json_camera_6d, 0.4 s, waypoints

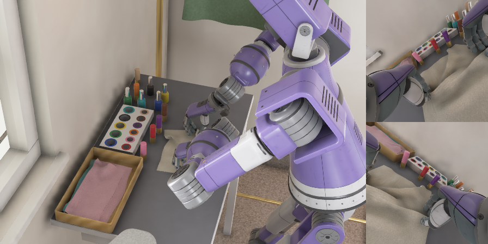R 45 35 1966, -4 78 63, -97 -19 18, 15, tips 15 34 125, 21 67 126, 4 60 126, -13 60 122. L 12 150 1824, -6 77 63, 97 20 -16, 0, tips 12 -41 122, 19 -52 126, 4 -55 124, -13 -47 122. Base. Camera 1281, 4 -78 -63
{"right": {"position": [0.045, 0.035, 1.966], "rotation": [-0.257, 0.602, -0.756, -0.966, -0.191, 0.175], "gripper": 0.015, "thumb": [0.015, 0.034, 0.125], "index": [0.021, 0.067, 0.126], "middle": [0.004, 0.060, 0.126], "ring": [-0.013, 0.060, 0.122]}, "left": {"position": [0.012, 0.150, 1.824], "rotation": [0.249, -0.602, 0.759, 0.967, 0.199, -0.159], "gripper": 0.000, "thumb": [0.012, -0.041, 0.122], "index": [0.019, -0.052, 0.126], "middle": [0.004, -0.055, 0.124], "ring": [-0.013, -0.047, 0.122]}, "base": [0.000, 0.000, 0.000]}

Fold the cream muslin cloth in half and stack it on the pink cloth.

{"right": {"position": [0.053, 0.039, 1.966], "rotation": [-0.256, 0.602, -0.756, -0.966, -0.191, 0.175], "gripper": 0.002, "thumb": [0.015, 0.042, 0.125], "index": [0.021, 0.063, 0.125], "middle": [0.004, 0.054, 0.126], "ring": [-0.013, 0.052, 0.122]}, "left": {"position": [0.013, 0.151, 1.826], "rotation": [0.250, -0.602, 0.759, 0.967, 0.199, -0.161], "gripper": 0.000, "thumb": [0.016, -0.052, 0.118], "index": [0.019, -0.037, 0.120], "middle": [0.004, -0.054, 0.123], "ring": [-0.013, -0.047, 0.122]}, "base": [0.000, 0.000, 0.000]}
